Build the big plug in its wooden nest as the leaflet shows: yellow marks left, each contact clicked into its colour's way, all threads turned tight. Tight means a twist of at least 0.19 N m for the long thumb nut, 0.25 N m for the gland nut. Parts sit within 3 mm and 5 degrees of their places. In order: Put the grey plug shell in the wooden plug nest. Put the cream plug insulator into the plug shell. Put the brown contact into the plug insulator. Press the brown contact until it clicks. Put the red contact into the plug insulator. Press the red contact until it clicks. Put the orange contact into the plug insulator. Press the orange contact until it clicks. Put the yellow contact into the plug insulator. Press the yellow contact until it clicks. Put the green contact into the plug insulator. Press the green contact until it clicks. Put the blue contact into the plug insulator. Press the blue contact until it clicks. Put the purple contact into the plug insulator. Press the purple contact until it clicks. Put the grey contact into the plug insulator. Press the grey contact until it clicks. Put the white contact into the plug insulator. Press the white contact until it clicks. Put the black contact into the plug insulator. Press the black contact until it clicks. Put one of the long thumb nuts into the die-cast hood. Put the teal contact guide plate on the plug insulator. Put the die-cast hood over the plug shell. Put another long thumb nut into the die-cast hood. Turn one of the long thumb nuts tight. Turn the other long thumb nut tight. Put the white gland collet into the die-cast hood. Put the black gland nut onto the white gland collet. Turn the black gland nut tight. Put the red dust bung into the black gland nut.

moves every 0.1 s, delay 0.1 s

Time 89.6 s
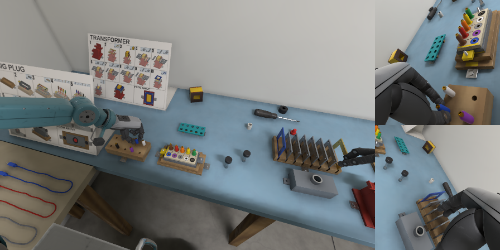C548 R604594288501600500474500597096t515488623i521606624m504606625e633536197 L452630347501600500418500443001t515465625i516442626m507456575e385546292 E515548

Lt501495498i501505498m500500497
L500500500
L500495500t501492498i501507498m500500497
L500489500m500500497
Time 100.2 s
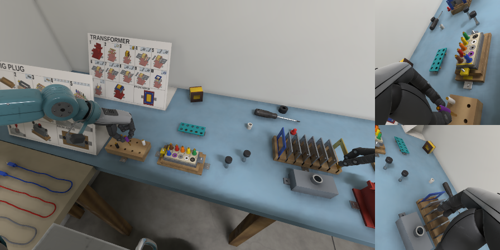C548 R604594288501600500474500597096t515488623i521606624m504606625e633536197 L451609337500600501418500443001t515466624i516444625m506456568e377539281 E515548

L549492492e521497531
L552498491e525499534
L552501490e529501535
L550501491
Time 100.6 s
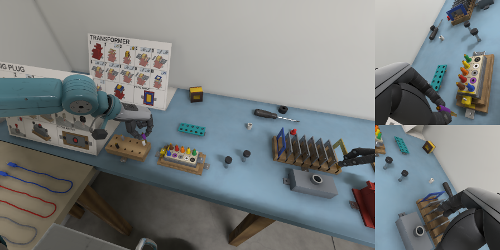C548 R604594288501600500474500597096t515488623i521606624m504606625e633536197 L471606333500600500417500444001t515466624i516444625m506456566e388539295 E515548

L544503493
L535508494
L519517496
L507523498
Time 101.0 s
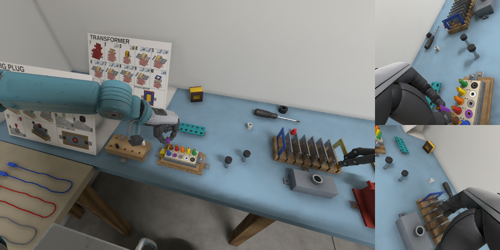C548 R604594288501600500474500597096t515488623i521606624m504606625e633536197 L488608330500600500417500444001t515466624i516444625m506456566e399542305 E515548

L500522500
L499516500
L500508500
hold
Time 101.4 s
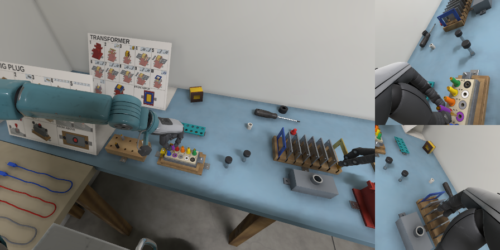C548 R604594288501600500474500597096t515488623i521606624m504606625e633536197 L489617330500600500418500443001t515466624i516444625m506456566e400546305 E515548

L500500500
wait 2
L501502502499500503500
L503505503498500505500
L503507503498500504500
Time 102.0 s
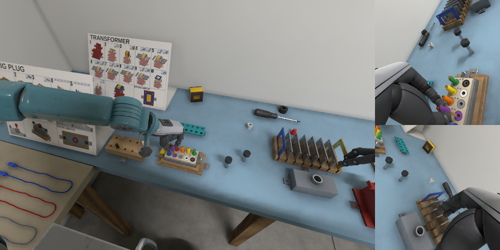C548 R604594288501600500474500597096t515488623i521606624m504606625e633536197 L489617330498600499417497444001t515466624i516444625m506456566e402546307 E515548

L502509502499500502500
L500512500e506501503
L500515500e504504502
L500514500
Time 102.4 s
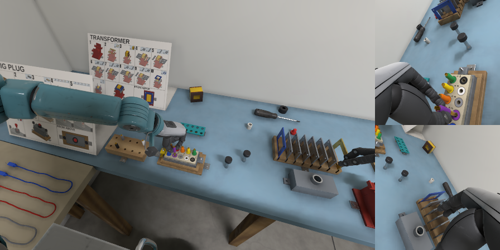C548 R604594288501600500474500597096t515488623i521606624m504606625e633536197 L490622331495600498418494444001t515466624i516444625m506456566e405547308 E515548

L500512499
L500507500
hold
hold
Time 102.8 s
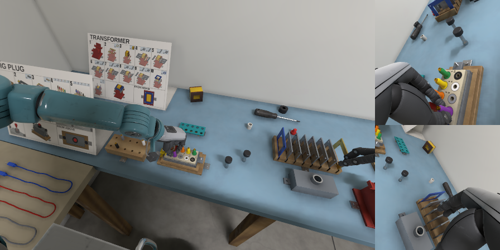C548 R604594287501600500474500597096t515488623i521606624m504606625e633536197 L490626331495600498418494444001t515466624i516444625m506456566e405549308 E515548

hold
hold
hold
Li500502500
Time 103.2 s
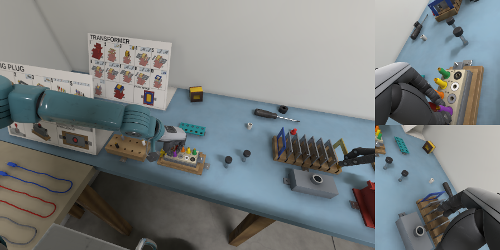C548 R604594287501600500474500597096t515488623i521606624m504606625e633536197 L490626331495600498418494444001t515466624i516444625m506456566e405549308 E515548

Lt500499500i500501500
Lt500501500i500499500
Lt500502500
Lt500502500i500498500
